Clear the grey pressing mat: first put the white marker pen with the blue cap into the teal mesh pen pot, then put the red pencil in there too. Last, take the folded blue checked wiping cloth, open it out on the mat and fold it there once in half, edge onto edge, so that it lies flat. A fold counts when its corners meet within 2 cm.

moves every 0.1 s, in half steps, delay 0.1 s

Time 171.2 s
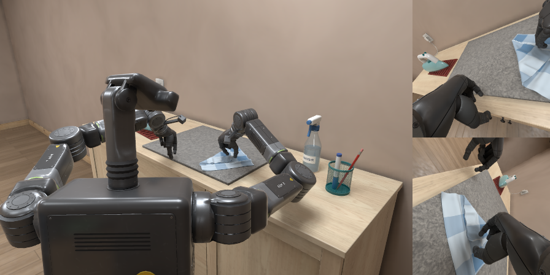C520 R528625547523593528423499564013t515526624i516564624m507544574r490540565l478539559e570609457 L468623546510599497485499401023t515480624i515427626m506456575r490460566l479461560e395584476

R497504498498496499500t499496501i499506502m500500502r500500502l500500501
R497510498497496498500t499493502m499500502r500500502l500500502
R496516499498494496500i498510502
R496518499m500500501r500500501l500500501
R496516499498496499500
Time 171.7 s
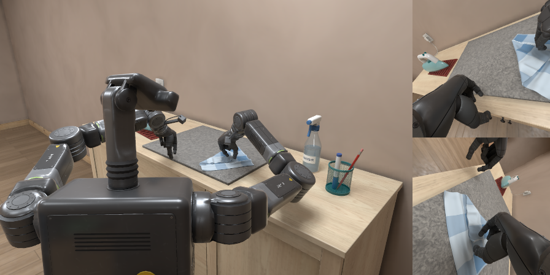C520 R528627548523593527422501562013t515527624i515566625m506544574r490540565l479539559e569609457 L468623546510599497485499401023t515480624i515427626m506456575r490460566l479461560e395584476

R497512498
R497508498
R497504498
hold
hold
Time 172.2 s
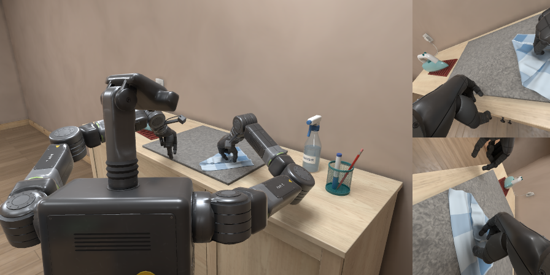C520 R528631548523594527420502561014t515526624i515567625m507543574r490540566l478539559e569611457 L468623546510599497485499401023t515480624i515427626m506456575r490460566l479461560e395584476

hold
R496496499t500506500i500496500
hold
R494496501t500506500i500496500
Rt500505500i500496500
R494498501t500504500i501496500
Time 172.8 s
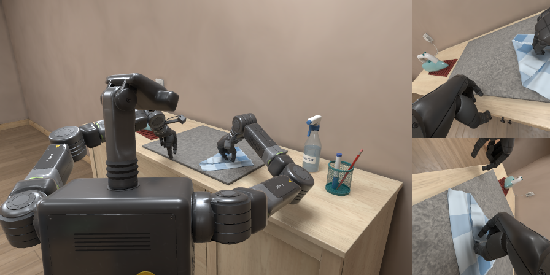C520 R527631548523594527421502561006t515532624i515563625m507543574r490540566l478539559e569611457 L468623546510599497485499401023t515480624i515427626m506456575r490460566l479461560e395584476

Rt500504500i501496500
R494498501t500504500i501496500
Rt500504500i500496500
R496496499t500504500i500496500
Rt500504500i500495500
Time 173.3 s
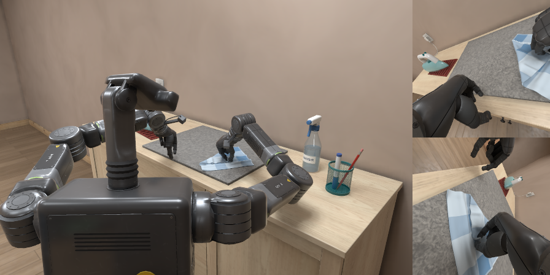C520 R526631549523594527420502561000t515538624i516558625m507543574r490540566l478539559e568611458 L468623546510599497485499401023t515480624i515427626m506456575r490460566l479461560e395584476

Rt500505500i501495500
R498498499t500505500i501495500
Rt500506500i501494499
Rt500507499i501493498
Rt500505498
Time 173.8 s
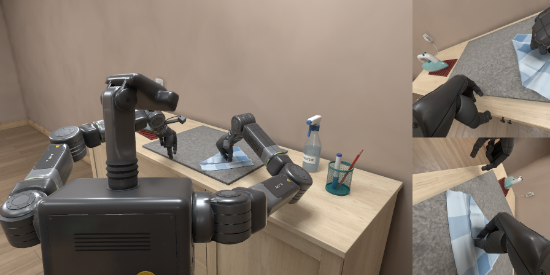C520 R526631549523593527421502561000t515540626i516555626m507543574r490540566l478539559e568611458 L468623546510599497485499401023t515480624i515427626m506456575r490460566l479461560e395584476

Rt500512496i502487496m500500498r500500499l501500499
Rt501517494i503482493m500500497r500500497l501500497
R496494499t501519494i503481493m500500497
R494488501m500500497r500500497
R490478503m500500497r500500497l501501497
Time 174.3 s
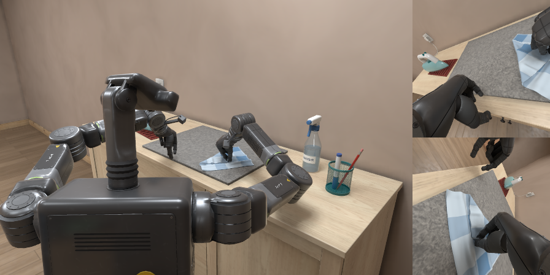C520 R526631549523594527421502561000t516541626i517554626m507544572r490540563l479539557e568611458 L468623546510599497485499401023t515480624i515427626m506456575r490460566l479461560e395584476

R488470503m500500497
R486468505m500500497r500500497
R489472505m500500497r500500497l500500498
R493482502m500500497l500500498
R496490499m500500497r500501498l500500498
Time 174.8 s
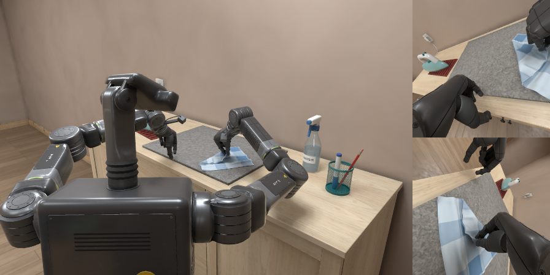C520 R524625551523594527421502561000t514543625i520551626m507544567r490540559l479540553e565608461 L468623546510599497485499401023t515480624i515427626m506456575r490460566l479461560e395584476

Rm500500497l500501498
Rm500501498r499501499
Rm500501498r499501499
R497496498m500501499l500501499
R492492501r500501499 L490496500500500497500
R484486508502502501500r500501499 L478496503500498493500e482498497
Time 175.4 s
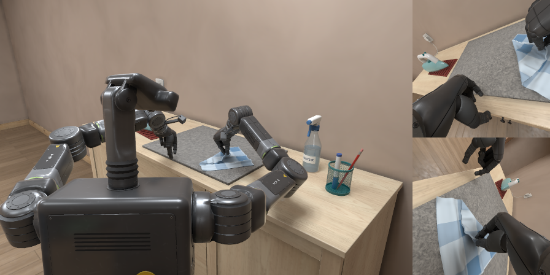C520 R524624551523594527421502561000t514543625i520551626m507545563r490541557l479541551e565607461 L468623546510599497485499401023t515480624i515427626m506456575r490460566l479461560e395584476

R473478517505502504500r500502499 L458494509499492484500
R461472526506502505500 L445494514498490479500
R452474532508502506500 L441496516498488479500
R448480537508502506500 L447494515497490480500
R448492537509502504500 L456494512497492483500
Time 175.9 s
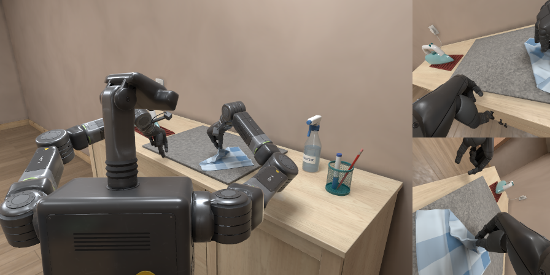C520 R515619557520593530421497562000t514543625i520551626m507545563r490543556l478542550e559605465 L458622549524597497491499400023t515480624i515427626m506456575r490460566l479461560e385586474

R447500538510502503500 L463494510499492484500
R447508535509502502500 L471496506500494490500
R451512533508502503500 L478496503500496493500
R453520530508504503500
R457524528508504503500
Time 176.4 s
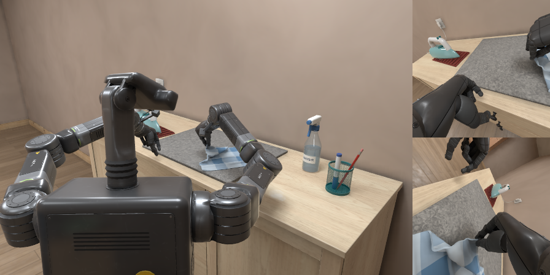C520 R503621567518591536423490563000t514543625i520551626m507545563r490543556l478542550e548605471 L451622552534594498496499400023t515480624i515427626m506456575r490460566l479461560e378589472

R461526526508502503500
R466524522
R471520519504500501500
R475516514
R482512511503502500500
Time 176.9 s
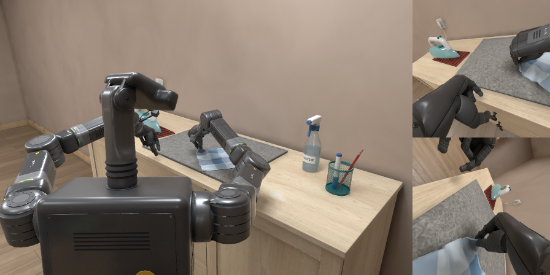C520 R494627574517590540424487563000t514543625i520551626m507545563r490543556l478542550e540607474 L451622552534594498496499400023t515480624i515427626m506456575r490460566l479461560e378589472

R490508507
hold
hold
hold
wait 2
R501498496 L501498498
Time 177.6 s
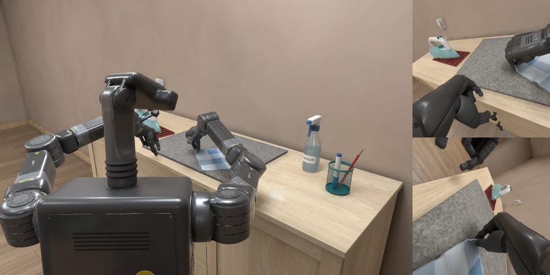C520 R492629575518590540424486564000t514543625i520551626m507545563r490543556l478542550e536607474 L451622552534594498496499400023t515480624i515427626m506456575r490460566l479461560e378589472

R502498497
hold
hold
hold
R496498499502500501500
R493500502503500502500
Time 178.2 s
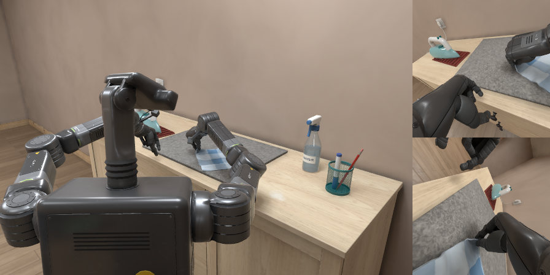C520 R492629575518590540424486564000t514543625i520551626m507545563r490543556l478542550e537608474 L451622552534594498496499400023t515480624i515427626m506456575r490460566l479461560e378589472

R491504506505502506500
R488504509507502508500
R487504511507502508500
R490502510506502505500
R494500508505502504500
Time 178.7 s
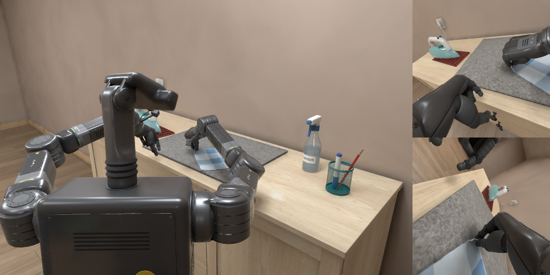C520 R490630578514589544426480564000t513542625i520551626m507545563r490543556l478542550e535609474 L451622552534594498496499400023t515480624i515427626m506456575r490460566l479461560e378589472

R495500504503502502500
R497498500
R498498499
hold
hold
hold
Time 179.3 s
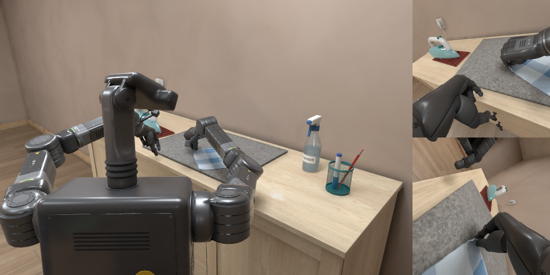C520 R489631579513588545427478565000t513542625i520551626m507545563r490543556l478542550e534610475 L451622552534594498496499400023t515480624i515427626m506456575r490460566l479461560e378589472

R498496499t503514495i499486494m500500501r500500501l500500501
Rt502500499i497499499m500499505r500499502l501498502
R496494499t502484500i496517501m500499509r500499505l501498504
R496494502t503482500i497519500m500501508r500498505l501498505
R494494501t503477498i496523498m500500506r500499504l500499504
R496496502i498512499m500500504
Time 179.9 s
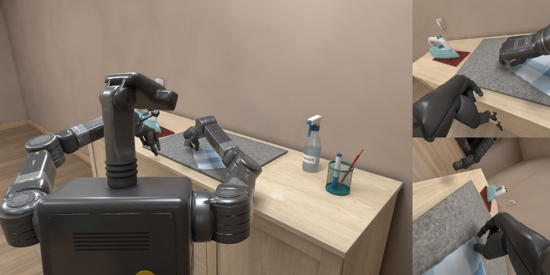C520 R488630580513588546427477565006t515532625i517563626m507544571r490542560l479540554e533609475 L451622552534594498496499400023t515480624i515427626m506456575r490460566l479461560e378589472

R494496501t501488498i499505499r500500502l500500502
R496494502t501492499r500500502
R497486500i500499500r500500502l500500502
R500478497t500501501r500500502
R501466496t499505502l500500502
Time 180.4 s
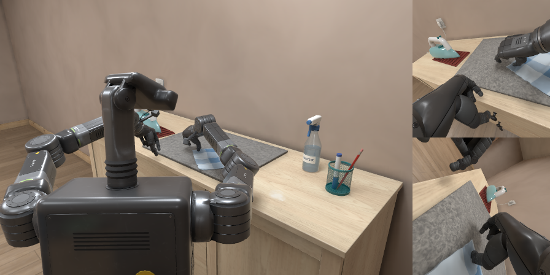C520 R487629581513588545427478565030t516514623i515574625m507544574r490541564l478539558e531608476 L451622552534594498496499400023t515480624i515427626m506456575r490460566l479461560e378589472

R502460494
R506458492r500499501e505476504
R508462489t500502500
R514468488
R512478487
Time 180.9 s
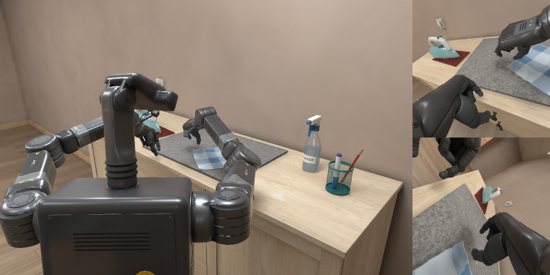C520 R488620580513588546427478565024t515520625i515574625m507544574r490540566l478539560e533604476 L451622552534594498496499400023t515480624i515427626m506456575r490460566l479461560e378589472

R507488490
hold
hold
hold
hold
R515494493496506505500 L510494497501498498500
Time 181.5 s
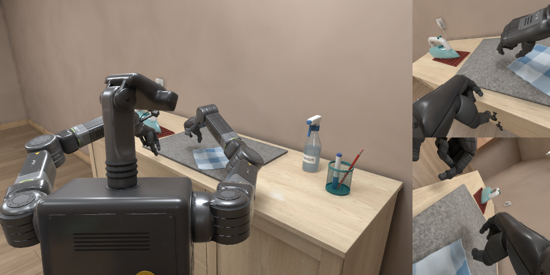C520 R490618579513588545427478565024t515520624i515574625m507544574r490540566l478539560e535603476 L451622552534594498496499400023t515480624i515427626m506456575r490460566l479461560e378589472

R533492489490512510500 L521490498501496498500
R565488483481522519500 L542484501503492500500e536484509
R591484475473532527500 L558482503504488501500
R614480470466540532500 L575478503504486501500
R621484467464544536500 L586480504504484501500
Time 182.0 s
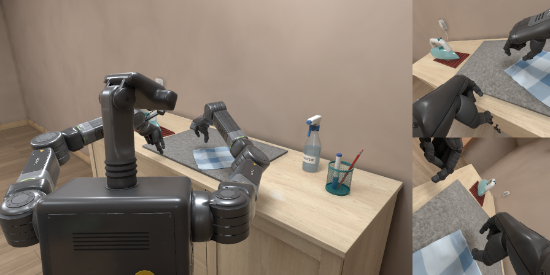C520 R500616575508594534440478577024t515520624i515574625m507544574r490540566l478539560e541602474 L458619552534594501501500400023t515480624i515427626m506456575r490460566l479461560e383586474

R618490468466540532500 L601482507506484502500
R612498468470536528500 L613490508506484502500e622484510
R600504469476528522500 L620496509504486501500e632490500
R585506473483522517500 L613498508506486499500e635496492
R560508479487514511500 L584500504
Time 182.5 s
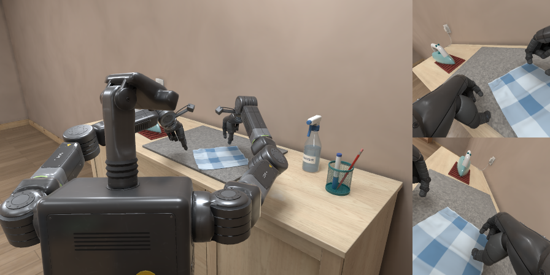C520 R526615568490599509470488595024t515520624i515574625m507544574r490540566l478539560e553600469 L480617554533594508513504401023t515480624i515427626m506456575r490460566l479461560e409583476

R534504488492508507500 L553496502503494500500
R513500492496504502500 L520498500
L504498498
L497498498
hold
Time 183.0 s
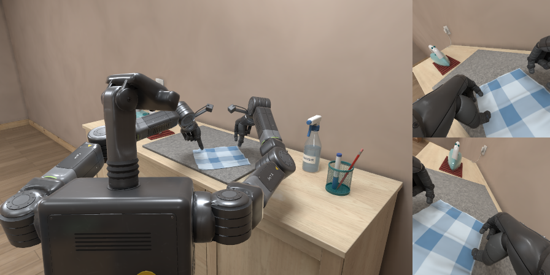C520 R537617564483599503480494598024t515520624i515574625m507544574r490540566l478539560e557601467 L496617556532594511519505402023t515480624i515427626m506456575r490460566l479461560e425583474

hold
R498508499498500499500 L498510496500500497500
R497522500496500495500 L497526498496500495500
R493544502493500492500 L496546499492500494500
R492556504492500491500 L496558499492500494500
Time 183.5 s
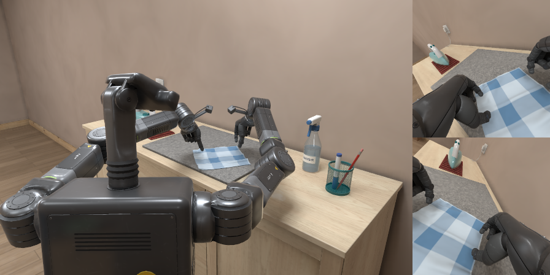C520 R537619564484599501480495598024t515520624i515574625m507544574r490540566l478539560e556601468 L497619556534594511519504402023t515480624i515427626m506456575r490460566l479461560e424585474

R496554502492500494500 L497554498494500495500
R498540499 L497540498
R500522497 L497522498
R498512496500500500500 L498512496
hold
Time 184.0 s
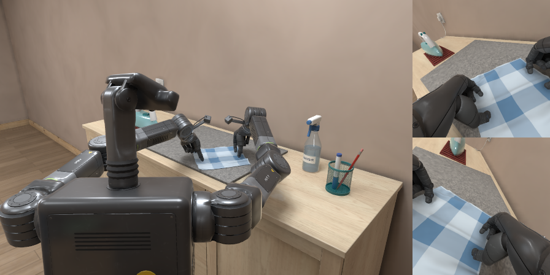C520 R537630565488599496480501598024t515520624i515574625m507544574r490540566l478539560e554605468 L496631556536593506519499402023t515480624i515427626m506456575r490460566l479461560e424591475

hold
hold
Ri500499501
R498502499497500500500 Li499500499
hold
Ri500499500 L500504497i499499499
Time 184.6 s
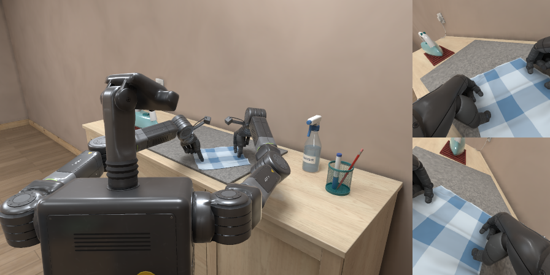C520 R537631565488599497480501598024t515520624i515574625m507544574r490540566l478539560e553605469 L496631556536593507519499402023t515480624i516427626m506456575r490460566l479461560e424591475

R498504496498500499500 Lt499500500i500499500
R498502496 L500502497
Lt499499500
Lt500495499i501504500m500500498r500500499l500500499
Lt500490498i501508499m500500497r500500497l500500497
Lt500490498i501509499l501500497
Ri501500500 Li500506499m500500497r500500497
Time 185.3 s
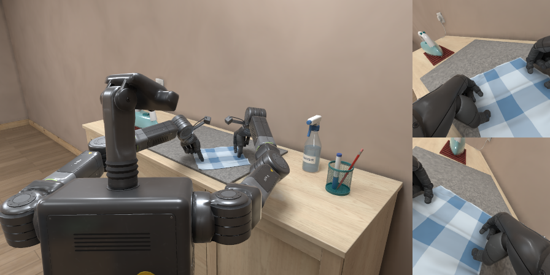C520 R537631565488599496480502598023t515520624i515573626m507544574r490540566l478539560e553604469 L496631556536593506519499402019t516476624i516429625m506456573r490460565l479461559e424592475

Lt500499500i500502500m500500497r500500497l501499497
Li499499500m500500497r500500497
Lt499505502i499495501m500500497r500499498l500499498
Lm500500501r500499500l500500501
R498502496500500500500 Li499496501m500500503r500500502l500500502
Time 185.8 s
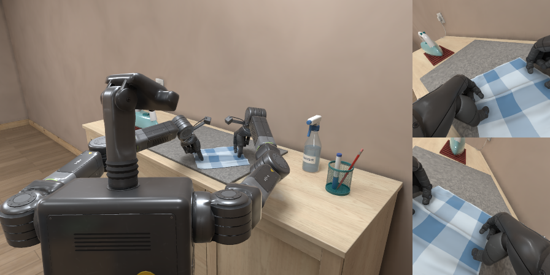C520 R537631565488599496480502598023t515520624i515573626m507544574r490540566l478539560e553604469 L497632556536593507519499402011t516471623i516433624m506456569r490460561l479460555e424592475

Ri500500499 Lr500500503l500501503
Lm500500503
Ri499500500 Lr500500502
Ri500502500 Ll500500501
Rt500505499i500497500m500500499l501500499
Rt501510498i501492499m500500497r500500497l501500497
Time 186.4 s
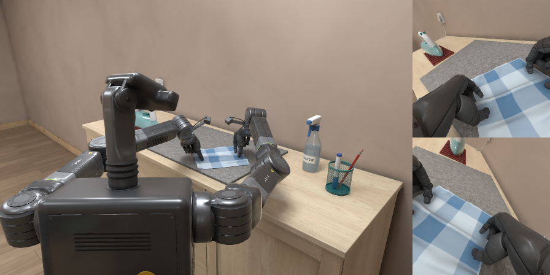C520 R537631565488599496480501598023t515520624i515573625m507544574r490540566l478539560e553605469 L496631556536593507519499402014t516473624i515430625m506456572r490459564l479461558e424592475

R497500498t501511498i501490499
Rt500507499i500493499m500500497r500500497
Rt500502500i500497500m500500497r500500497l501500497
Rt500499501i500500501m500500497
Rt500498501i500501501m500500497r500501497l500501498
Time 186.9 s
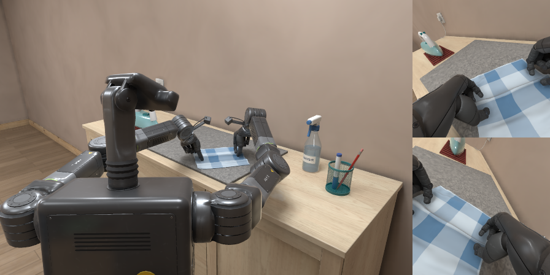C520 R537631565488599496480501598010t516531623i516566624m507544571r490540562l479539556e553605469 L496631556536593507519499402014t516473624i515430625m506456572r490459565l479461558e424592475

Rr500501499 Lm500500501
Rt500502500i500498500m499500500r500501500l500501501 Lt499500500i500502500
Rt500507499i500494499l500501500 Lt500495499i501507499m500500499r500500499l500500499
Rt500509498i501491498m500500498r499501498l500501499 Lt500491498i501511498m500500497r500500497l501500497
Rt500508498i501491498m500500497l500500498 Lt500490498i501510498
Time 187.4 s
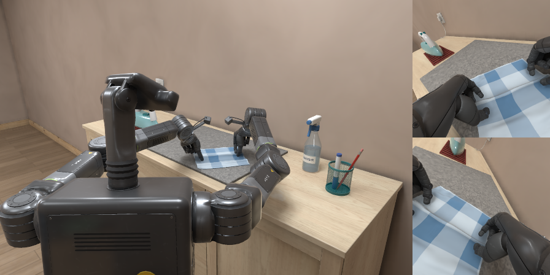C520 R537631565488599496480501598007t516533623i516564625m506544568r490541561l479541555e553605469 L496631556536593507519499402012t516472624i516434625m506456572r490459564l478461558e424592475

R498500496t500506498i501493498r500501497l500501498 Lt500491498i501507498m500500497r500500497
Rt500504499i500495499m500500497l500501498 L497500498t500494499i501504499m500500497r500500497l500499498
Rm500501498r500501498l500501498 Li500503499m500500497l500499498
Rt500502500 Lt500497500i500503500m500500497r500500497l500499498
Rt500503500i500498500m500501499 Lt500497499m500500497l500499498
Ri500497500r500501499 Li500502500m500500497r499499497l500499498
